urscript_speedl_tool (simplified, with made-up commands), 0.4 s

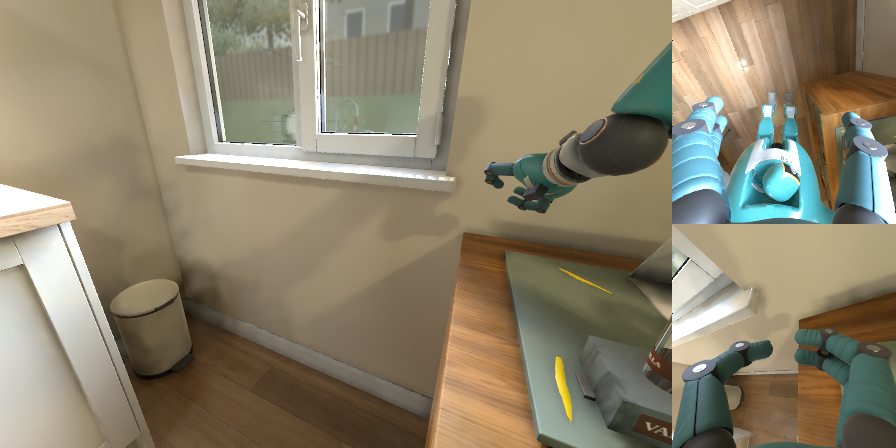R 344 134 536, 5 46 89, 82 49 -30, 21, tips 0 -20 130, 12 18 130, -12 18 131. L -222 -135 154, -1 100 0, 70 0 72, 126, tips 0 75 145, 12 -74 147, -12 -74 147. Base. Head -46 21. Camera 293, 0 36 93, 100 0 0

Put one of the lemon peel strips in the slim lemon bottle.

right: speedl(in_tool([-0.012, 0.052, 0.010, -0.36, 0.03, 0.61]), a=5)
right: rq_move(213)
right: set_thumb([0.000, 0.000, 0.000])
right: set_index([0.000, 0.000, 0.000])
right: set_middle([0.000, 0.000, 0.000])
left: speedl(in_tool([0.000, 0.000, 0.000, 0.00, 0.00, 0.00]), a=5)
left: rq_move(0)
left: set_thumb([0.000, 0.000, 0.000])
left: set_index([0.000, 0.000, 0.000])
left: set_middle([0.000, 0.000, 0.000])
set_base([0.000, 0.000, 0.000])
set_head([0.00, 0.00])
